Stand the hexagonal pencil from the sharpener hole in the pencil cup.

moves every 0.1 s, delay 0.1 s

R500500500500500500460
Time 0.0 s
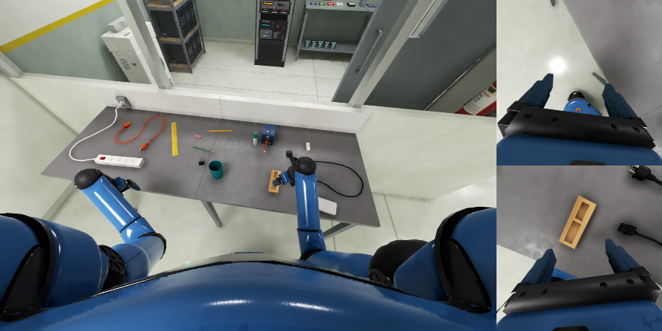C557 R544686348488596527592501539094e553656256 L357686330488598518578498562094e421650268

R499499502501497499460
R498498505503493497460
R497497509504489495500
R496496513505486494500
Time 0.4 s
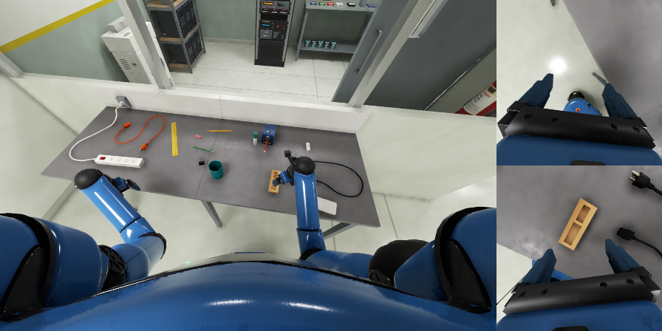C557 R543685349489595529589497546090e553656257 L357686330488598518578498562094e421650268

R495495514506484493469
R495496514506484493500
R495496515506484493500
R494496515505484492500
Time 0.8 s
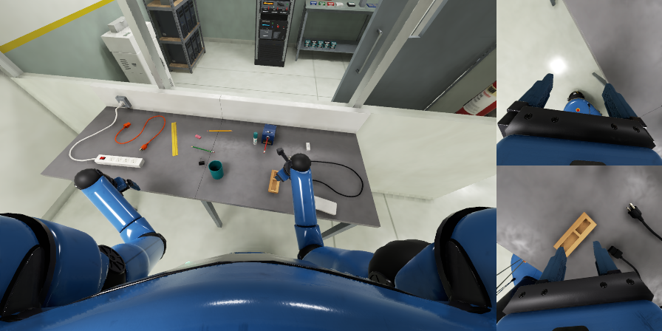C557 R541683356491594534574483565052e552655260 L357686330488598518578498562094e421650268

R494497514505484492500
R495497515505483492500
R494497516504483492500
R494497515504484492500
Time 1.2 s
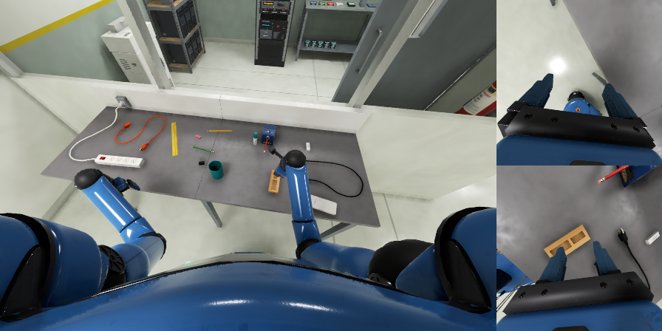C557 R539682362493592539552470580052e551655264 L357686330488598518578498562094e421650268

R494497516504484491500
R494498516504484491500
R494498515503484492500
R494498515503484491500
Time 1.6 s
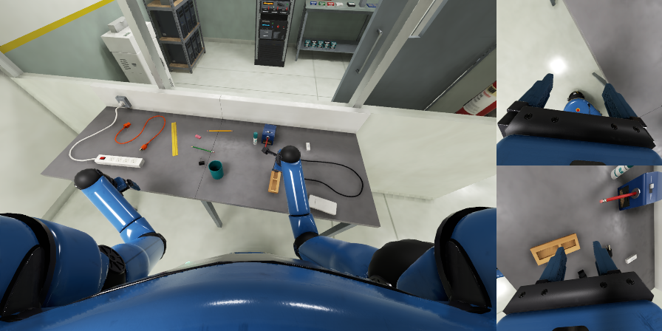C557 R536681370496590543526460588052e550653269 L357686330488598518578498562094e421650268

R494499516503484491500
R494499516503484491500
R494500515503484491500
R494500515502484491500
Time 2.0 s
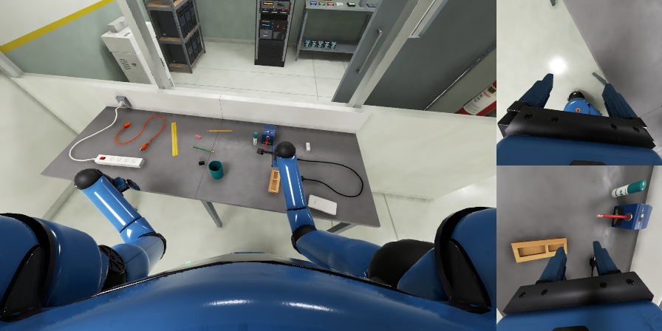C557 R533681377497589546497454589052e548652274 L357686330488598518578498562094e421650268

R494500515502484491500
R494500515502483491500
R494501515502483491500
R494501515502484491500
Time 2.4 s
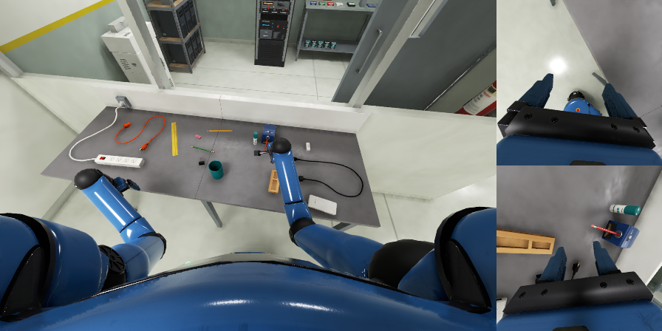C557 R531681384498588547468454583052e547650279 L357686330488598518578498562094e421650268

R494502514501484491500
R494502513501484491500
R495502513501484491500
R495502513501484490500
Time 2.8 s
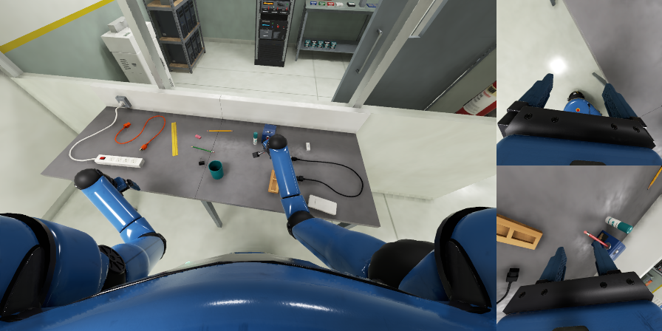C557 R528682390498587548443459571052e545648284 L357686330488598518578498562094e421650268

R495503513501484490500
R495504512501484491500
R495504511501484491500
R495504510501484491500
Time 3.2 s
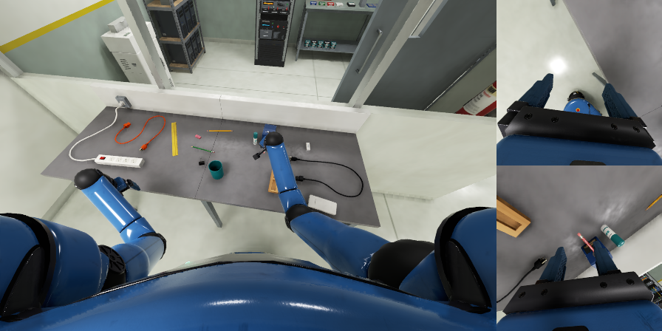C557 R526684396499587549421469553052e544645289 L357686330488598518578498562094e421650268

R496505510501484491500
R496505510500483491500
R496505508500486492500
R498503506501490494500
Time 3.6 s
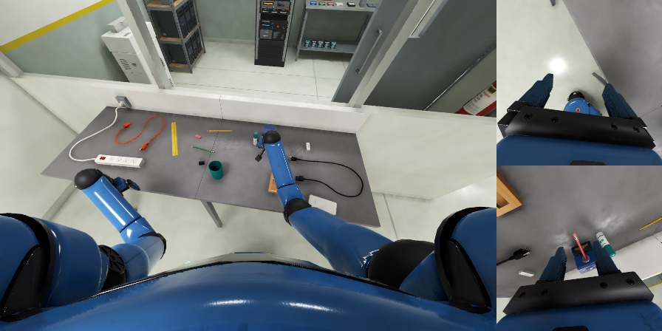C557 R524686400499587549407481531052e542642293 L357686330488598518578498562094e421650268

R499502503500493496500
hold
R500500499500500500500
hold
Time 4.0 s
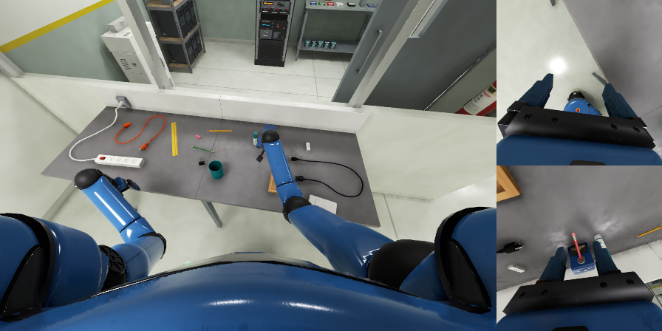C557 R523687402499587549404486523052e542641295 L357686330488598518578498562094e421650268

hold
R501505502
R503515505
R504522508
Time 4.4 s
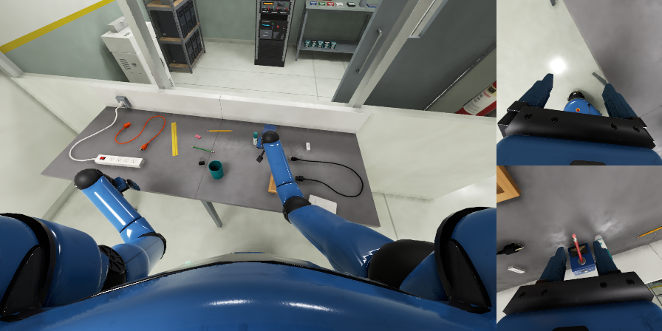C557 R524689402499587549404486524052e542641295 L357686330488598518578498562094e421650268

R503524510501501501500
R502521510
R501516508
R500509505
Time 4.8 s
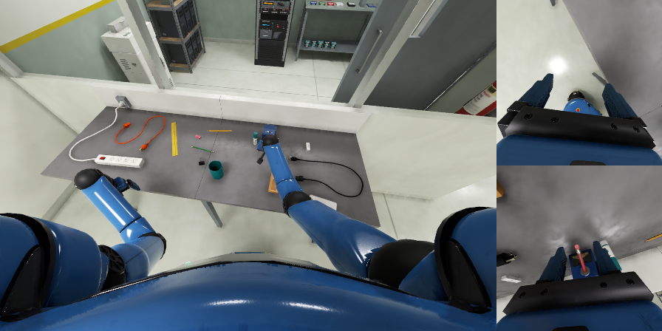C557 R525699406499587550404485525052e542639299 L357686330488598518578498562094e421650267

R500503501
hold
hold
R500500500500500500460
